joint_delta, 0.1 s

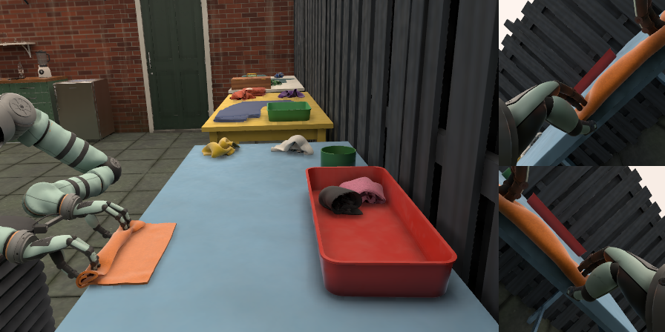R joints 49 40 -84 138 13 -136 138, 405 -84 9, 62 -1 -79, 79 0 62, 30, tips 13 18 105, 17 61 106, 3 61 105. L joints 46 41 -81 139 9 -131 133, 404 93 8, 61 0 -79, -79 0 -61, 31, tips 13 -17 104, 18 -61 106, 4 -61 105. Torso joints 166. Base. Camera 780 -773 425, -6 96 -29, 100 5 -4

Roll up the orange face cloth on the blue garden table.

R503501504499504504498480t500511500i500490500m500491500 L503502505500505503497480t500489500i500510500m500510500 B500500500
